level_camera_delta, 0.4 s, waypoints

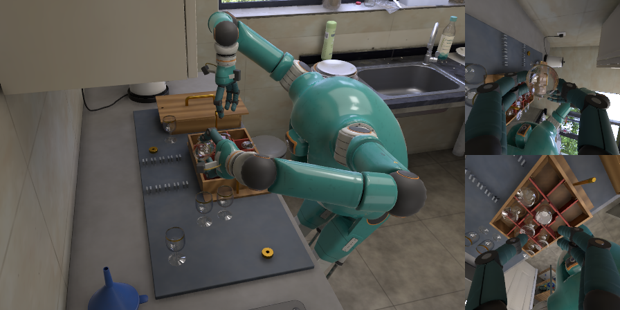R -8 618 1147, 1 100 -9, 43 8 90, 47, tips 0 -33 146, 12 32 147, -12 32 147. L -56 572 849, -51 32 80, -7 -94 33, 39, tips 0 28 145, 12 -28 146, -12 -28 146. Base. Camera 828, 1 57 82, 100 -2 0

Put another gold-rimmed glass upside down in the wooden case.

R518421507475469507501t500500500i500500500m500501500 L532489587550502451485t500490498i500508498m500507499 B500500500
